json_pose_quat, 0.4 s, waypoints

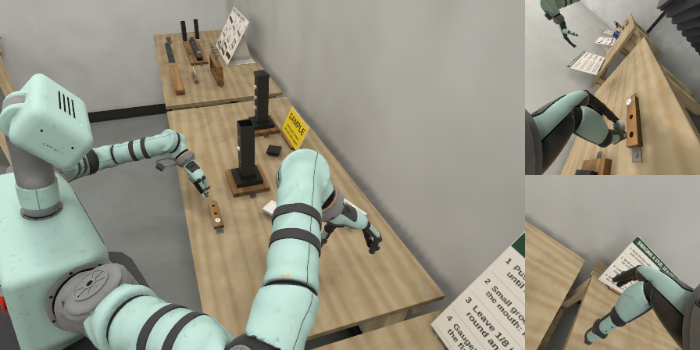R 492 -384 333, 0 0 -100, 77 -64 0, 81, tips 13 -10 103, 18 89 104, 3 90 105. L 499 190 71, 16 -26 -95, -9 96 -27, 7, tips 13 -24 105, 13 -50 106, 5 -37 56. Base. Camera 85 -630 850, 50 61 -61, 78 -63 1
{"right": {"position": [0.492, -0.384, 0.333], "rotation": [0.001, 0.906, 0.423, 0.002], "gripper": 0.081, "thumb": [0.013, -0.010, 0.103], "index": [0.018, 0.089, 0.104], "middle": [0.003, 0.090, 0.105]}, "left": {"position": [0.499, 0.190, 0.071], "rotation": [0.076, -0.054, 0.987, -0.135], "gripper": 0.007, "thumb": [0.013, -0.024, 0.105], "index": [0.013, -0.050, 0.106], "middle": [0.005, -0.037, 0.056]}, "base": [0.000, 0.000, 0.000]}

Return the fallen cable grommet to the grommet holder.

{"left": {"position": [0.518, 0.217, 0.072], "rotation": [-0.079, -0.215, 0.957, -0.178], "gripper": 0.000, "thumb": [0.013, -0.031, 0.103], "index": [0.014, -0.044, 0.104]}}
